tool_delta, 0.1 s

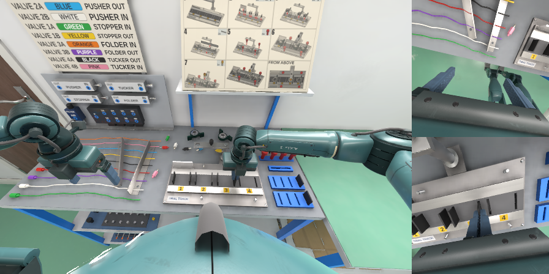R 114 505 299, 0 100 0, 100 0 -3, 3. L -317 377 213, 0 100 0, 100 0 -3, 110. Base. Head 2 44. Camera 564, 0 70 72, 100 0 0

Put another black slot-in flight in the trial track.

R500499512500500500497 L500500500500500500500
